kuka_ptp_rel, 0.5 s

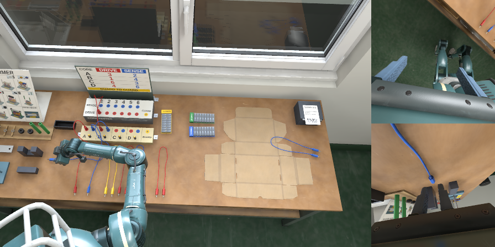R joints 75 20 -90 78 -93 41 -14, 565 53 814, 26 62 -74, -92 39 0, 23. L joints 18 127 25 129 -34 96 -135, 226 271 1116, 0 0 -100, 0 -100 0, 110. Torso joints 314. Base. Camera -117 -360 2196, 42 -16 -89, -34 -94 1

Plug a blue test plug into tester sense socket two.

R: PTP_REL {A1 -2.31, A2 -5.31, A3 1.02, A4 -8.25, A5 2.97, A6 -0.13, A7 -7.09}
L: PTP_REL {A1 -0.01, A2 0.08, A3 0.07, A4 0.01, A5 0.07, A6 -0.02, A7 0.03}
